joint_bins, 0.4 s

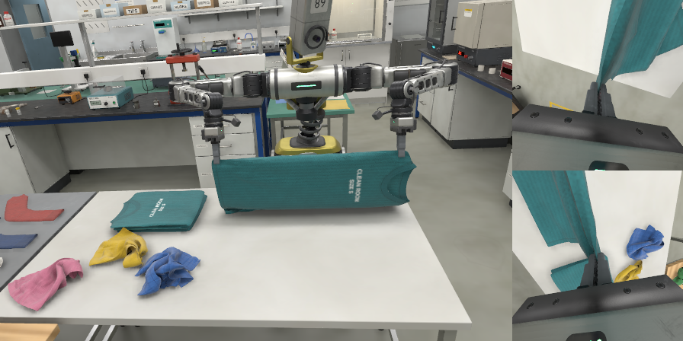R joints 103 81 -101 125 83 -80 -46, 392 -328 1053, 26 0 -97, 97 1 26, 3. L joints 104 78 -101 127 82 -80 -40, 389 306 1053, 26 0 -96, -96 -1 -26, 4. Torso joints 485. Base. Camera 1586 -22 1571, -90 -13 -42, -10 99 -8

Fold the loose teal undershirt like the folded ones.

126 124 128 124 127 130 128 2 126 125 128 124 127 130 127 1 128 128 128 128
